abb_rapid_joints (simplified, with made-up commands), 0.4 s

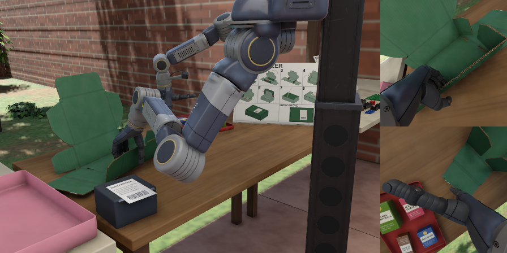R joints 40 95 -120 68 98 -70 -58, 518 -366 866, -8 -73 -68, 7 68 -73, 96, tips 123 4 33, 26 143 98, 4 153 102, -17 142 101, -38 122 87. L joints 36 39 -76 97 24 -77 36, 487 72 817, -13 -3 -99, -97 21 12, 32, tips 15 -21 125, 21 -69 125, 4 -69 125, -12 -70 121, -27 -76 109. Torso joints 566. Base. Camera -80 1062 1255, 34 -90 -28, -94 -34 -3
T_ROB_R: MoveAbsJ [40.0,95.5,-119.8,68.0,98.2,-70.1,-58.0], v10, fine, tool0;
T_ROB_R: g_MoveTo 96.0;
T_ROB_R: Set_thumb [122.7,3.8,33.2];
T_ROB_R: Set_index [26.4,142.6,98.4];
T_ROB_R: Set_middle [3.9,153.0,102.0];
T_ROB_R: Set_ring [-16.8,141.9,100.9];
T_ROB_R: Set_little [-37.6,122.0,86.5];
T_ROB_L: MoveAbsJ [36.5,38.8,-76.3,96.8,23.7,-77.3,36.1], v10, fine, tool0;
T_ROB_L: g_MoveTo 32.5;
T_ROB_L: Set_thumb [15.1,-21.3,124.7];
T_ROB_L: Set_index [20.8,-68.6,125.4];
T_ROB_L: Set_middle [4.4,-69.0,125.3];
T_ROB_L: Set_ring [-12.2,-69.9,121.3];
T_ROB_L: Set_little [-27.0,-75.8,109.5];
Set_torso [565.8];
Set_base [0.0,0.0,0.0];

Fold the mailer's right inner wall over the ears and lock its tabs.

T_ROB_R: Set_thumb [123.2,3.6,33.3];
T_ROB_R: Set_index [26.4,142.7,98.4];
T_ROB_R: Set_middle [3.7,152.7,101.7];
T_ROB_R: Set_ring [-16.9,141.9,100.9];
T_ROB_R: Set_little [-37.7,122.5,86.1];
T_ROB_L: MoveAbsJ [34.7,39.7,-75.4,93.5,25.4,-76.6,34.8], v40, fine, tool0;
T_ROB_L: g_MoveTo 17.9;
T_ROB_L: Set_thumb [15.1,-29.6,124.7];
T_ROB_L: Set_index [20.8,-60.5,125.5];
T_ROB_L: Set_middle [4.4,-61.0,125.4];
T_ROB_L: Set_ring [-12.2,-63.5,121.3];
T_ROB_L: Set_little [-27.0,-69.6,109.5];
Set_base [-0.1,0.0,0.0];
